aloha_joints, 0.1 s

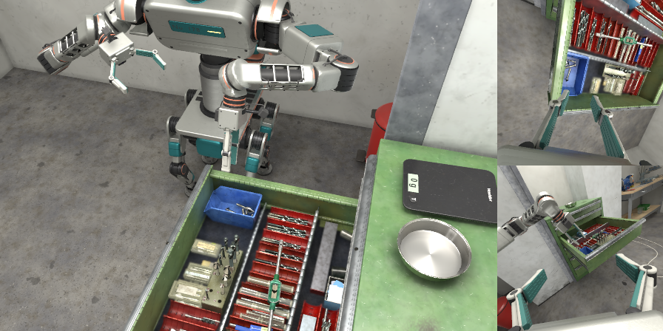R joints 77 46 -35 142 -127 70 7, 517 -51 1030, 42 84 -34, 88 -47 -8, 144. L joints 114 49 -79 108 -139 109 112, 679 277 900, 39 0 -92, 92 -1 39, 50. Torso joints 141. Camera 1572 629 1879, -66 -22 -72, -29 96 -2
[1.989, 0.858, -1.377, 1.884, -2.421, 1.910, 1.949, 0.35, 1.340, 0.811, -0.611, 2.472, -2.216, 1.219, 0.125, 1.00, 0.141]

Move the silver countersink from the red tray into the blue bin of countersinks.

done
